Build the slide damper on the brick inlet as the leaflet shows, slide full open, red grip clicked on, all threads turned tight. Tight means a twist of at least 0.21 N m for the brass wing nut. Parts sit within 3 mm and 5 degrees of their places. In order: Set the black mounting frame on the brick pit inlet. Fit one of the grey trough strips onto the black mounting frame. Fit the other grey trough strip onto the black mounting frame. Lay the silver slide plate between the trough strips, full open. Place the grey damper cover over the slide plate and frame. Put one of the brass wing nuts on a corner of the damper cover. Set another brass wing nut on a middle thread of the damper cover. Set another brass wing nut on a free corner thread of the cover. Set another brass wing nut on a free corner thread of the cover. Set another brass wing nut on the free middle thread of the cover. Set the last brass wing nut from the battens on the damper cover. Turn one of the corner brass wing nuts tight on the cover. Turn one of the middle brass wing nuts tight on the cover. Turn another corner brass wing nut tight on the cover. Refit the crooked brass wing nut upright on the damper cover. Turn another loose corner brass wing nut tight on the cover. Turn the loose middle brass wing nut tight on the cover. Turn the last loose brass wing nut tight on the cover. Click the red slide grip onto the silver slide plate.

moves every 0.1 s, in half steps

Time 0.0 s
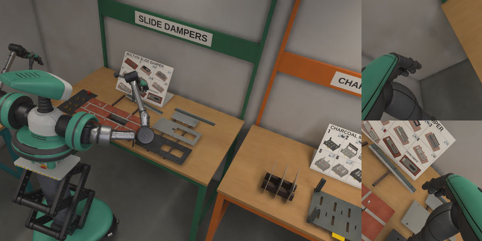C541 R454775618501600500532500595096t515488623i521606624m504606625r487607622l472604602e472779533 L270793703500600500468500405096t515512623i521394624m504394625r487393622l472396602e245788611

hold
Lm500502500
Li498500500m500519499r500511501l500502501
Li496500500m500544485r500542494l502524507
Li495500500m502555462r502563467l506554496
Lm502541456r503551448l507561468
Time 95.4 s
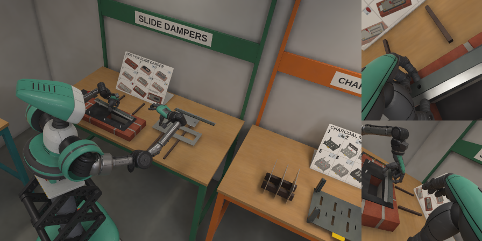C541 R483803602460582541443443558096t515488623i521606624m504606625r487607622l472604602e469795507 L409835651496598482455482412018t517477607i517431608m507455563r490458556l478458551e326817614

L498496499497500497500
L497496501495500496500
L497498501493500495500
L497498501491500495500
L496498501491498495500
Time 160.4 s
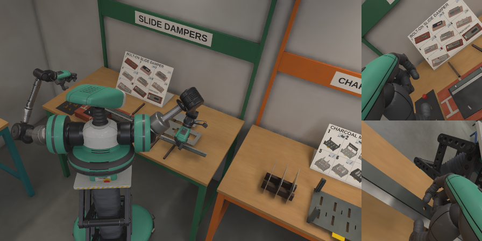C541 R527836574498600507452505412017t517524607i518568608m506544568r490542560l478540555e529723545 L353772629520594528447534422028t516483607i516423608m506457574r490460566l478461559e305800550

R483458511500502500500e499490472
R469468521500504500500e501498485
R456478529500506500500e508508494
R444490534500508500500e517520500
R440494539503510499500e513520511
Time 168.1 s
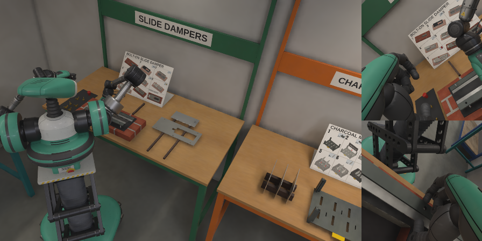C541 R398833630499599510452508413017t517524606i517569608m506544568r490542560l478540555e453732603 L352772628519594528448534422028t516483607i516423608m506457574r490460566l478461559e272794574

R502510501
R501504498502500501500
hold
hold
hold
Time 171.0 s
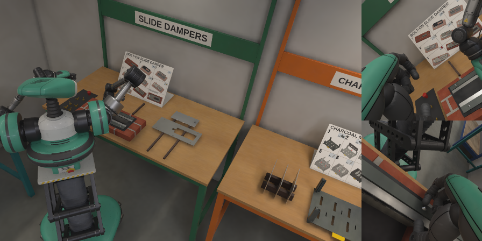C541 R398839630498599511453509412015t517524607i518564606m506544568r490542560l478540555e452734605 L352772628519594528448534422028t516483607i516423608m506457574r490460566l478461559e272794574

hold
R499500497
hold
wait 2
R499502497
hold
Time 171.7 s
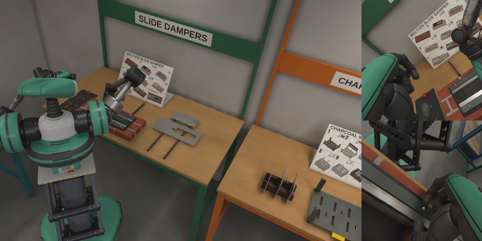C541 R398839630498599511453509412015t517524607i518564606m506544568r490542560l478540555e452734605 L352772628519594528448534422028t516483607i516423608m506457574r490460566l478461559e272794574

hold
R500496500
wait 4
R500496500
hold
Rt500503498i500498500
Rt500505498i500497500
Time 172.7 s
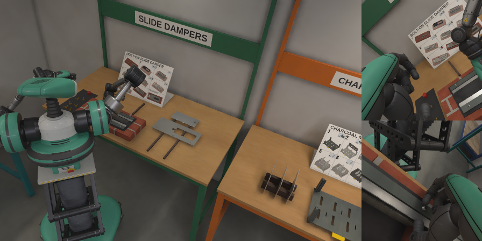C541 R398839630498599511452509412015t517524607i518564606m506544568r490542560l478540555e452734605 L352772628519594528448534422028t516483607i516423608m506457574r490460566l478461559e272794574

R499500497t500504498i500498500
R499500497t499499500i499504501m500500502r500500502l501500502
Rt498494500i498511501m500500505r500498503l500500503
Rt497492500i498514501m500500506r500498504l500500503
Rt497492500i498512501r500499503
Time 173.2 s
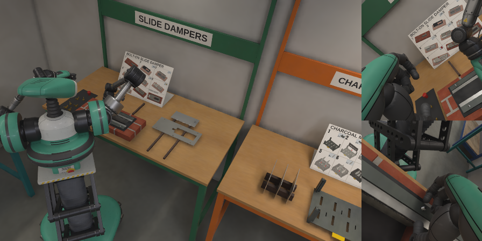C541 R398839630498599511452509412023t516520607i517572607m506544572r490540563l478540557e452734605 L352772628519594528448534422028t516483607i516423608m506457574r490460566l478461559e272794574

Rt500496499i499505500r500500502l500500502
Rt501499499i500501500r500500502
hold
R500496500l501499501
R501490498
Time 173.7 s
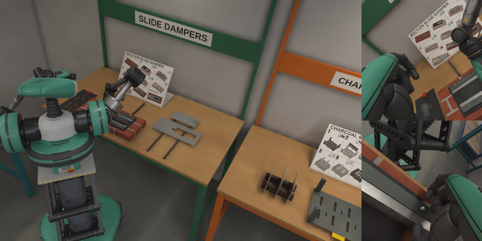C541 R398838630498599511453509412029t516517607i516577608m506544574r490540566l478540559e452734605 L352772628519594528448534422028t516483607i516423608m506457574r490460566l478461559e272794574

R499480496r500501500
R499462497
R501452498
R500460500
R500476500
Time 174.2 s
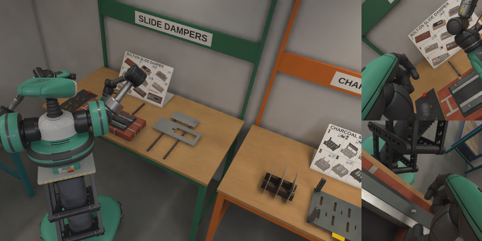C541 R398830630498599511452509413029t516517607i516577608m506544574r490540566l479539560e454730601 L352772628519594528448534422028t516483607i516423608m506457574r490460566l478461559e272794574

R500488500
hold
hold
R500500500
Rt501499503i500502504m500500503
Rt503493511i500510513m499502518r500498509l500499503
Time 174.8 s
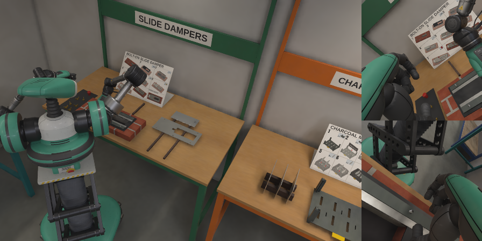C541 R398828630498599511452509413030t516516608i516579610m506544576r490540566l479539560e454730600 L352772628519594528448534422028t516483607i516423608m506457574r490460566l478461559e272794574

Rt501484516i502520516m498521540r499503531l501498519
Rt497476513i503521512m498544545r497538553l498517543
Rt500479506i505516504m499554532r495560545l493553542
Rt499487500m500537512r498555522l490563522
Rt500495499i502503499m500523501r501534502l495543501
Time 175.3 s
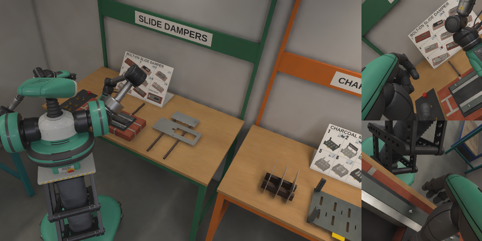C541 R398828630498599511452509413096t516489623i521605625m504598627r486596623l471592608e454730600 L352772628519594528448534422028t516483607i516423608m506457574r490460566l478461559e272794574

Rr501515498l500518494
Rl502506497
Rt499500500 B504495500
B513485500
Rl499501499 B521476501
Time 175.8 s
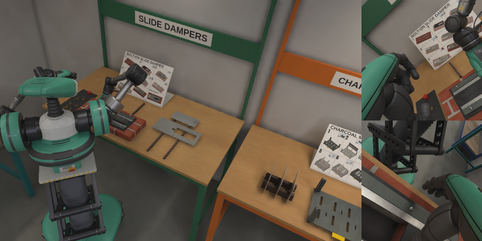C541 R400827633499599512453510413096t515488623i521606624m504606626r487606622l473602603e456730603 L354771631520594529448535422028t516483607i516423608m506457574r490460566l478461559e274794577

Rl499502499 B525472501
B522474500
B514483500
hold
hold
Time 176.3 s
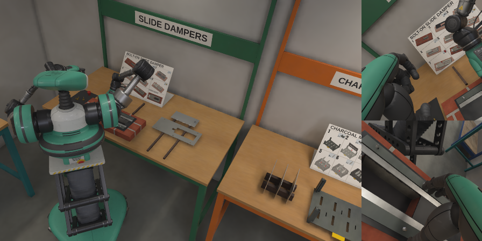C541 R407829645498599511453508412096t515488623i521606624m504606626r487606622l472604602e463730615 L361773644519594528448534422028t516483607i516423608m506457574r490460566l478461559e281794589

hold
hold
hold
hold
hold
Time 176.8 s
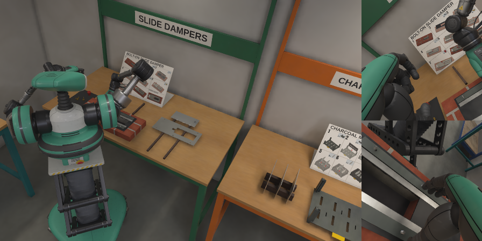C541 R406828645498599511453509412096t515488623i521606624m504606626r487606622l472604602e462730615 L361772643519594528448534422028t516483607i516423608m506457574r490460566l478461559e280794588

hold
hold
hold
hold
R500488500e501490496 L501488498e501490498
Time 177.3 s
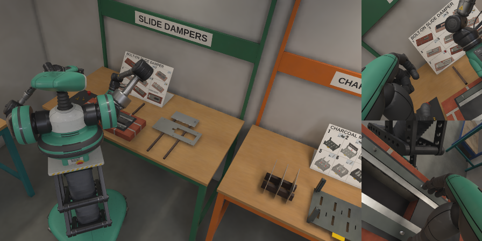C541 R406828644498599511453509412096t515488623i521606624m504606626r487606622l472604602e462730615 L360772643519594528448534422028t516483607i516423608m506457574r490460566l478461559e280794588

R501470498502500501500e502474494 L501470496502500501500e505472493
R501454498e501458492 L502452494e506456487
R501448498e498454495 L501448496e507450486
R501452498e497456497 L500452500e505452487
R500462500e494460500 L499464504e503460484
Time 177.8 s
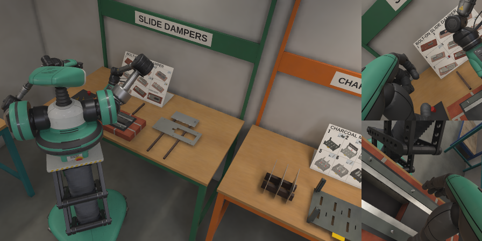C541 R406817644498599512453510412096t515488623i521606624m504606626r487606622l472604602e462720613 L361761642519594529448535422028t516483607i516423608m506457574r490460566l478461559e282783586

R500478500498500499500e492470506 L497480503498500499500e501474484
R500494500 L497496503
R500502500 L499502502
hold
hold
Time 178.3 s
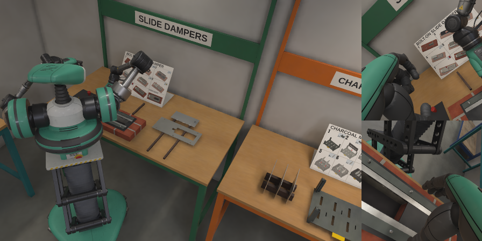C541 R406815644498599511453509412096t515488623i521606624m504606626r487606622l472604602e461716614 L360759643519594528448534422028t516483607i516423608m506457574r490460566l478461559e282780584

hold
R507500498500506500500t500501500i500499500r500499500
R517502500500514500500
R533504503500524500500
R547506506497532501500
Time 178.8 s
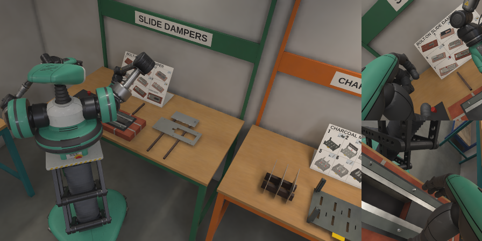C541 R411815645500599511442509419096t515489623i521605624m504606626r487605622l472604602e465716611 L360759643519594528448534422028t516483607i516423608m506457574r490460566l478461559e282780584

R552508503497536501500
R554510504500538500500
R554510502500540500500
R552508503497540501500
R552508503497538501500
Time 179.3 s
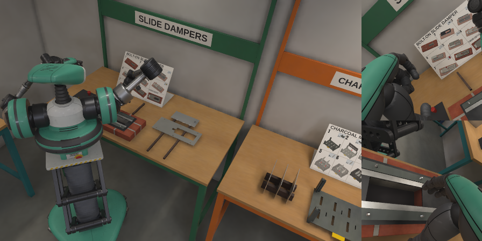C541 R425818646502600509417506445096t515489623i521605624m504606626r487605622l472604602e475718602 L360758643519594528448534422028t516483607i516423608m506457574r490460566l478461559e282780584

R554508504498538499500
R556508504498538499500
R554508504498538499500
R554510504500538500500
R554508504500540500500
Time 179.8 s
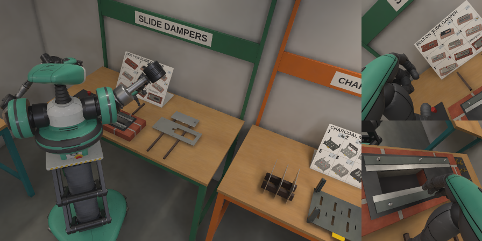C541 R440820647504600507403505478096t515489623i521605624m504606626r487605622l472604602e480718593 L360758643519594528448534422028t516483607i516423608m506457574r490460566l478461559e282780584

R554508504498540499500
R554508504498538499500
R554510504498538499500
R554510504498538499500
R554508504500538500500
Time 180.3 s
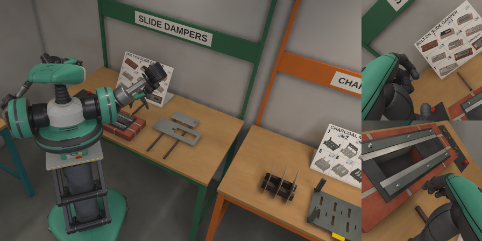C541 R455823648505600504401505514096t515489623i521605624m504606626r487605622l472604602e482717587 L360758643519594528448534422028t516483607i516423608m506457574r490460566l478461559e282780584

R554508504500538500500
R556508504500538500500
R556508504500538500500
R554508504500540500500
R554510504499540502500
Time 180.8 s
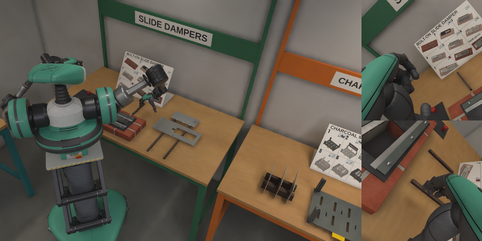C541 R469825649505600502412504548096t515489623i521605624m504606626r487605622l472604602e484717583 L360758643519594528448534422028t516483607i516423608m506457574r490460566l478461559e282780584

R554510504499538502500
R554510504500538500500
R554508504500538500500
R553508506500538500500
R554508504500540500500
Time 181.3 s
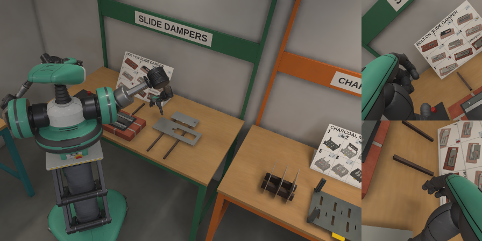C541 R484828650504600500435503576096t515489623i521605624m504606626r487605622l472604602e485718580 L360758643519594528448534422028t516483607i516423608m506457574r490460566l478461559e282780584

R554510504500540500500
R556508504502538501500
R554508504502538501500
R554508504500538500500
R554510504500538500500
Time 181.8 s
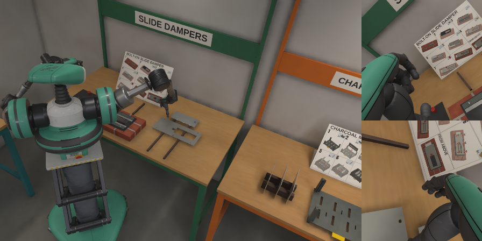C541 R498830651503600499466502594096t515489623i521605624m504606626r487605622l472604602e487720578 L360758643519594528448534422028t516483607i516423608m506457574r490460566l478461559e282780584

R554510504502540501500
R554508504502540501500
R554508502500538500500
R554508504500538500500
R554510504502538501500
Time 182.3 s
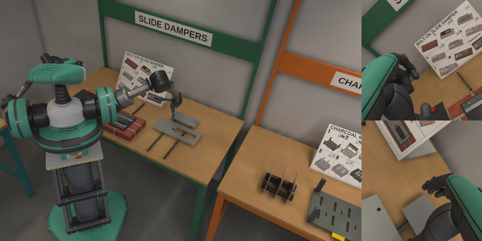C541 R513833652502600499501501600096t515489623i521605624m504606626r487605622l472604602e488723579 L360758643519594528448534422028t516483607i516423608m506457574r490460566l478461559e282780584

R554510504502540501500
R554508504500540500500
R554508504500538500500
R554508502500538500500
R550508502502536501500
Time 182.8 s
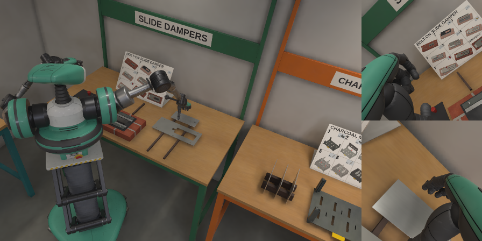C541 R527835653500600499536501593096t515489623i521605624m504606626r487605622l472604602e488726583 L360758643519594528448534422028t516483607i516423608m506457574r490460566l478461559e282780584

R539506503502528501500
R525504502500518500500
R512500502501508498500
hold
R500500500500500500500
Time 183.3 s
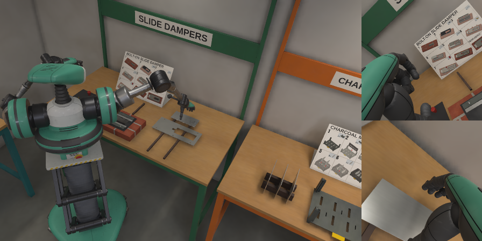C541 R532836654500600500547500588096t515489623i521605624m504606626r487605622l472604602e488727586 L360758643519594528448534422028t516483607i516423608m506457574r490460566l478461559e282780584

hold
hold
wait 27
R501500498
R501510498
R503522499
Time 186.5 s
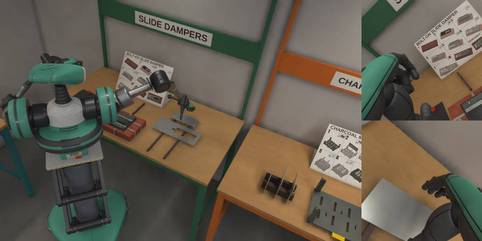C541 R532837654500600500547500588096t515489623i521605624m504606626r487605622l472604602e488728586 L360758643519594528448534422028t516483607i516423608m506457574r490460566l478461559e282780584

R505532498
R507538498
R504534499
R501526498
R500518500
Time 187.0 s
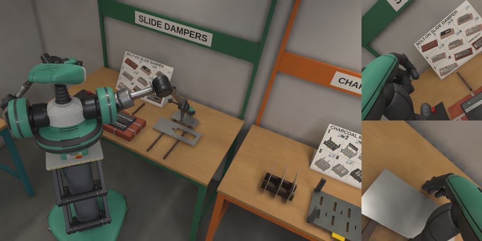C541 R533846653499600500547500588096t515489623i521605624m504606626r487605622l472604602e491736585 L360758643519594528448534422028t516483607i516423608m506457574r490460566l478461559e282780584

R498516499
R498510499
R498506499m500499500
Rm500499500
hold
